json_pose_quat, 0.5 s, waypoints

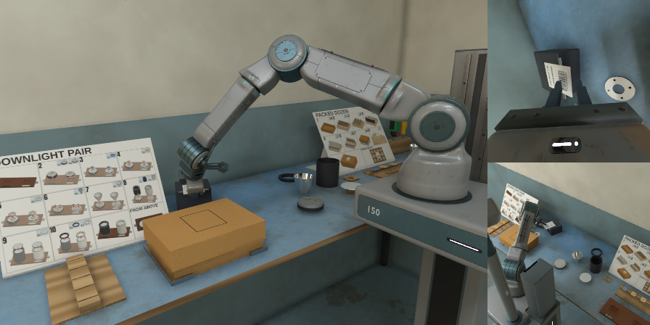R 402 -575 88, -25 -64 -72, 25 68 -69, 27. Base. Camera 825 393 469, -52 -81 -27, -84 55 -3
{"arm": {"position": [0.402, -0.575, 0.088], "rotation": [0.071, -0.167, -0.913, 0.366], "gripper": 0.027}, "base": [0.000, 0.000, 0.000]}

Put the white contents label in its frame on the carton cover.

{"arm": {"position": [0.397, -0.588, 0.095], "rotation": [0.070, -0.167, -0.913, 0.366]}, "base": [0.000, 0.000, -0.001]}
